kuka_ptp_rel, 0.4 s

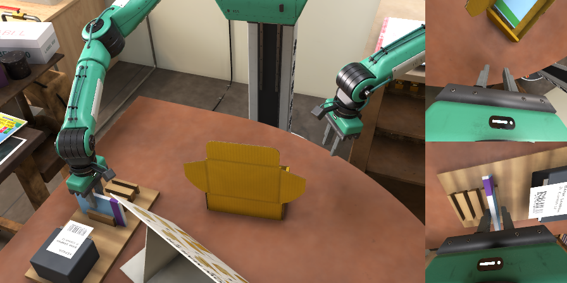R joints 70 24 -78 41 75 -78 -68, 778 -311 105, 0 0 -100, 99 -10 0, 25. L joints 91 59 -110 111 89 -64 -5, 532 281 201, 2 -17 -99, -83 -56 8, 32. Torso joints 704. Base. Camera 1429 283 1011, -70 -26 -67, -29 96 -7

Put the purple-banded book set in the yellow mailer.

R: PTP_REL {A1 -0.13, A2 0.27, A3 -0.08, A4 0.61, A5 -0.21, A6 0.29, A7 0.37}
R: GRIP(0.0)
L: PTP_REL {A1 -0.03, A2 -0.07, A3 0.01, A4 -0.14, A5 0.07, A6 0.00, A7 -0.08}
